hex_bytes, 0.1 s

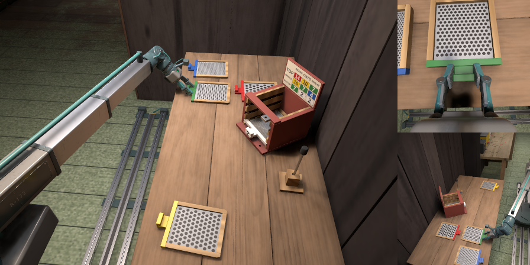R -48 850 1156, 67 74 -7, -11 0 -99, 39. Base. Camera 868, 0 70 71, 100 1 0

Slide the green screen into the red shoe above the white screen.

8458007B3800800800B0A800800800
